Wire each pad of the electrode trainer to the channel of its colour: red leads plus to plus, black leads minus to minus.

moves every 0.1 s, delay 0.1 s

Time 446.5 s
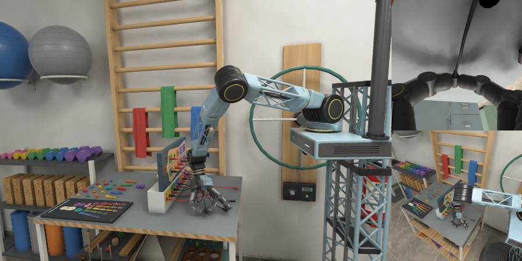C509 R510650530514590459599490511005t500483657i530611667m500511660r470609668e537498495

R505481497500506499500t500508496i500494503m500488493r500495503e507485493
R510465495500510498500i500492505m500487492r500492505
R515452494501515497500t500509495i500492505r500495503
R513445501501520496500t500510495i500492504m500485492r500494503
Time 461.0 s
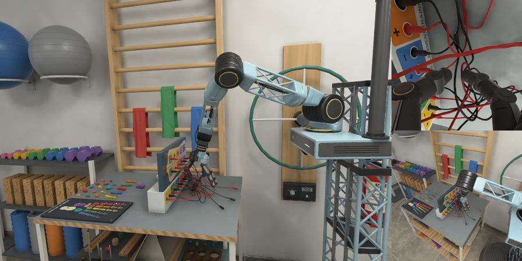C509 R495629589474596498592525470012t500481676i530625657m500516678r470625657e537484510

Rt500504500m500496500
Rt500504500m500496500
Rt500504500m500496500
Rt500504500m500496500
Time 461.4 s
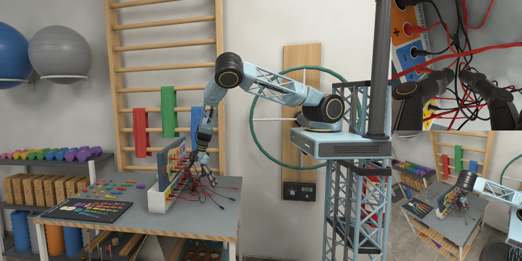C509 R495629589474596498592525470003t500485676i530625657m500512678r470625657e537484510

Rt500504500m500495500
Rt500505500m500495500
Rt500505500m500494500
Rt500504499m500496499
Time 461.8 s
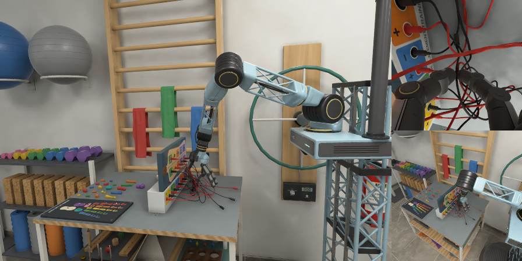C509 R495629589474596498592525470000t500487677i530625657m500510679r470625657e537484510

Rt500508497i500498502m500489496r500498502
Rt500514494i500493506m500480491r500493506
Rt500518492m500474487
R501497501i500493506r500492506
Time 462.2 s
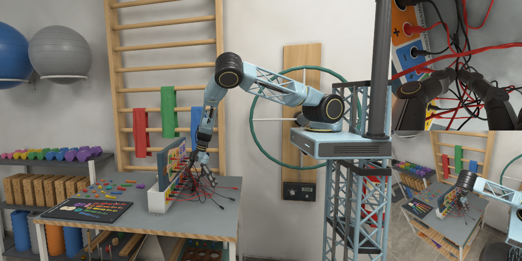C509 R495629589474596498592525470000t500488677i530623658m500508679r470623658e537484510

R502493502i500492506r500492506
R503487503i500492506r500492506
R503482504i500492506r500492505
R504476504i500492505r500492505
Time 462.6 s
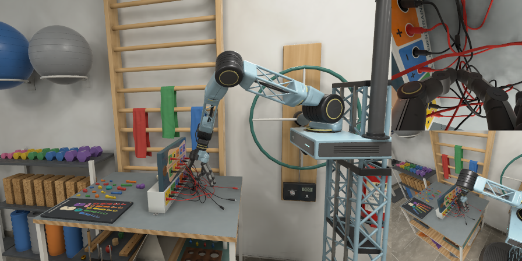C509 R496627590474596498592525470000t500489676i530614666m500507679r470614666e538482510

R505473502i500492505r500492505
R505470500r500492505
R505468499i500494503r500492505
R504469500r500492504e513480494
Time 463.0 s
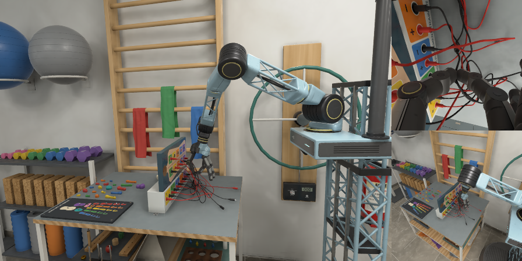C509 R498617591473596498592525470000t500489676i530605672m500507679r470604672e542473509

R505471499i500495502e512483494
R507474498i500495502
R512477498i500495502r500497501
R513485498i500496502
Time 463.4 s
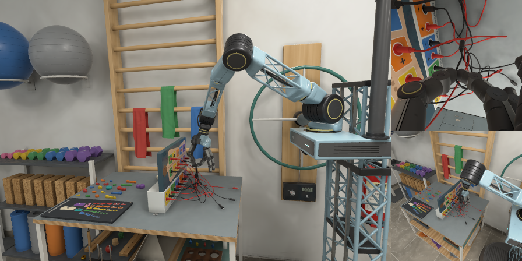C509 R500603590473596498592525470000t500489676i530598675m500507679r470596676e549463506

R508493499
hold
hold
R500500500
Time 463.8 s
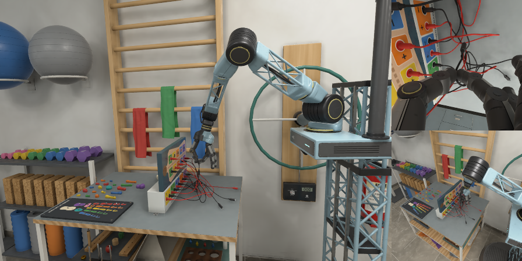C509 R503601590473596498592525470000t500489676i530595676m500507679r470594676e550461506

hold
hold
hold
hold
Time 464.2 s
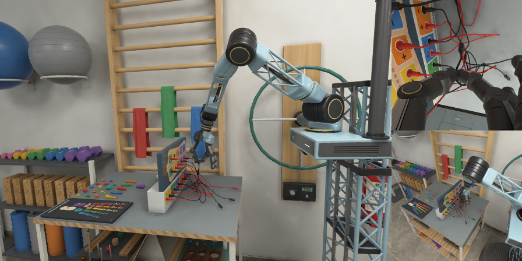C509 R503601590474596498592525470000t500489676i530595676m500507679r470594676e550461506

hold
hold
hold
R504498498499503499500
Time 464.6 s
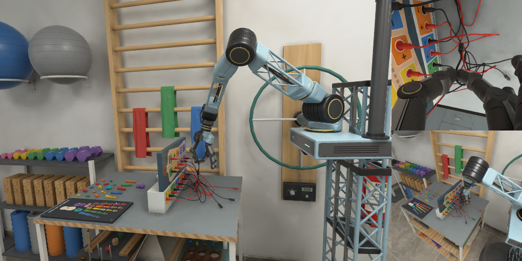C509 R503601590474596498592525470000t500489676i530595676m500507679r470594676e550461506

R509497494499508497500
R517494488499515494500
R523493483498521493500
R527495485497524492500e510501474
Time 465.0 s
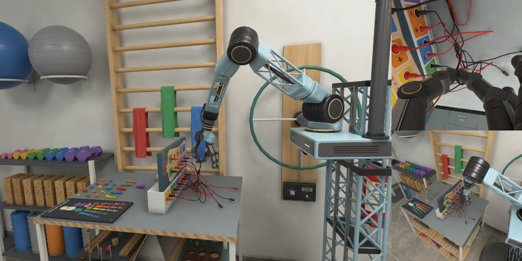C509 R507600587477597499589521460000t500489676i530595676m500507679r470594676e552460502

R530500490496526492500e505506478
R530506497496527492500
R530511500496528492500
R530514504495528493500
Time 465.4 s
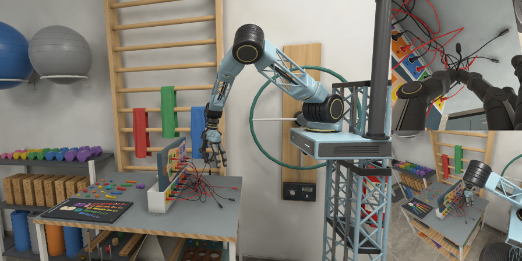C509 R520600583489599501568508427000t500489676i530595676m500507679r470594676e554463493

R529516505495528493500
R530517506494527494500
R529519507494526495500
R529524509495525496500e482520518
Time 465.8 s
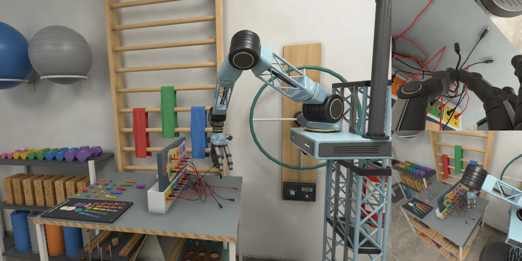C509 R532606585497600496535498406000t500489676i530595676m500507679r470594676e549468497

R527529511495523496500e479525520
R524531510495520497500
R521527509496517497500
R517520507497512498500
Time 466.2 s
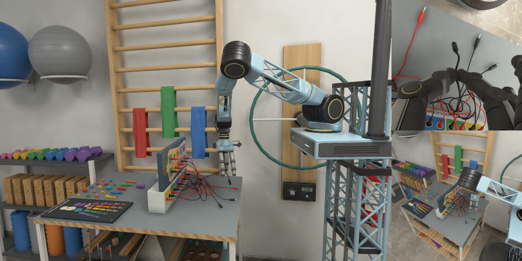C509 R542618588499599490504490401000t500489676i530595676m500507679r470594676e541477506

R510513504498507499500
R504512503
R499514503498501500500
R491515502
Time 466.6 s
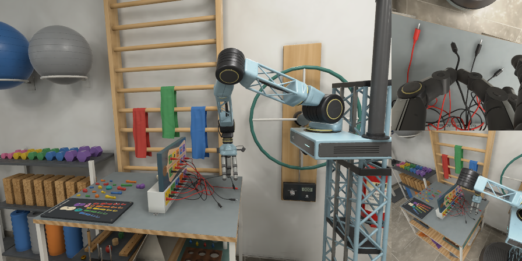C509 R546624590500599487495487401000t500489676i530595676m500507679r470594676e538482511

R484515502
R479516502
R478518502498500500500
R476521502e491521509
